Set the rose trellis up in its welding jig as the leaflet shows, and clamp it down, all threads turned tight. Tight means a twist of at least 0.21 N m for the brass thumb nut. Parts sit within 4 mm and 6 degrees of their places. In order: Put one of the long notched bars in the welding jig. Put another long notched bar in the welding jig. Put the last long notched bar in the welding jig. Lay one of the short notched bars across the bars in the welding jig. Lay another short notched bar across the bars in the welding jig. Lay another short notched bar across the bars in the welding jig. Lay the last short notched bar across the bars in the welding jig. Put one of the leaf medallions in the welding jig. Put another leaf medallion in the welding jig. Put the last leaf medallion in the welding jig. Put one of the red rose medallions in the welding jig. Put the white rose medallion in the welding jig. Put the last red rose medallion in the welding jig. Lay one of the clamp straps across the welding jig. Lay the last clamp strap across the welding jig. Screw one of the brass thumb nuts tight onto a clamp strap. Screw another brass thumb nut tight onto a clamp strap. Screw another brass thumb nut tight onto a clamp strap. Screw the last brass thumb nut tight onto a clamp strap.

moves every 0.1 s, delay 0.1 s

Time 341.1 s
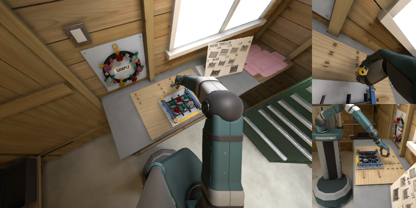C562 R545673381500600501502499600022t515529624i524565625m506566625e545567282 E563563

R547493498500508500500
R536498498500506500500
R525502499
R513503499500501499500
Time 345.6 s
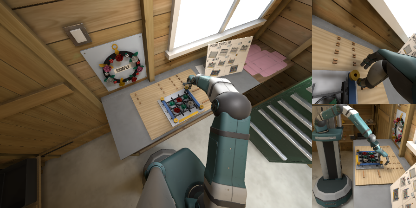C562 R566677384501600500513499599040t509520624i524575625m507575625e555573285 E563563

R479500510500497500500t507498501
R487500520t508502500
R498500524t506506500
R510500521500502500500t502508500
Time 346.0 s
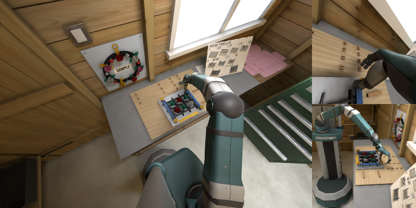C562 R560677389501600500510500600048t517512625i524575625m507575625e553575286 E563563

R519500513500503500500t500507500
R523499501501504500500t496506499
R522500490501504500500t494503499
R512500480t495500500
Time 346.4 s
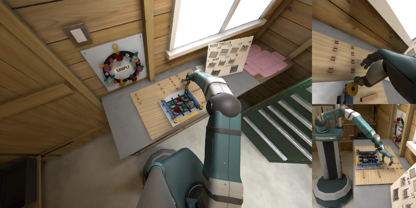C563 R567677392500600500514500599038t518522624i524575625m507575625e555580288 E563563

R501500477t496497500
R489500480499498500500t498494501
R480501486499497500500t501492501
R476501498500497500500t504491501
